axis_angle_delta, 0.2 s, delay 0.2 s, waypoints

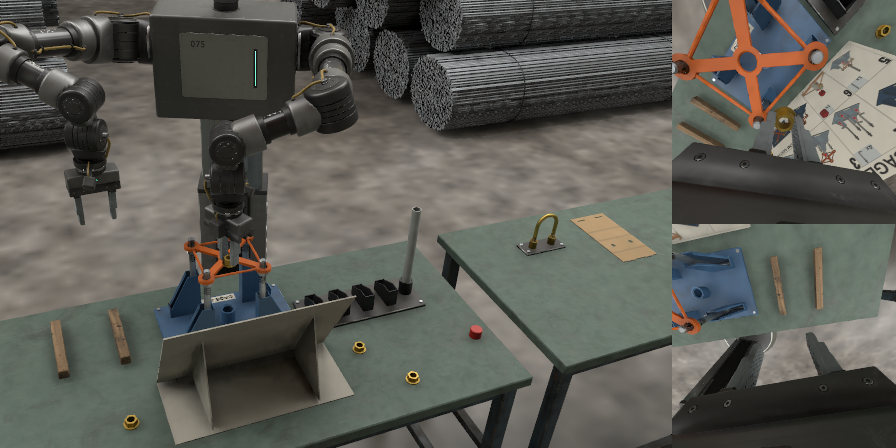R 430 -272 328, 0 0 -100, 42 -91 0, 60. L 507 35 275, 0 0 -100, 66 75 0, 23. Base. Camera 1850 148 1230, -84 8 -54, 5 100 7

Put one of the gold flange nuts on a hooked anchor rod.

right position: 0.0 0.0 0.0
left position: 0.0 -5.2 0.3; rotation: -0.16 -0.41 -0.90 1.1; gripper: 0.0
base: 0.0 0.0 0.0
